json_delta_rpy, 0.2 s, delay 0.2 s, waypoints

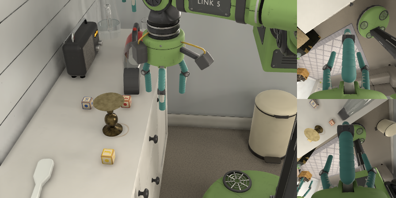R 513 -88 343, 0 0 -100, 0 -100 0, 102. L 378 377 313, 1 0 -100, 0 -100 0, 73. Camera 309 988 738, 14 -80 -58, -99 -14 -5

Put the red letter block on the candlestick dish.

{"right": {"position": {"x": -0.5, "y": -40.4, "z": -0.4}, "rotation": {"roll": -0.2, "pitch": 0.1, "yaw": 0.0}}, "left": {"position": {"x": -51.3, "y": 7.6, "z": -42.0}, "rotation": {"roll": 0.1, "pitch": 0.3, "yaw": -0.1}}}
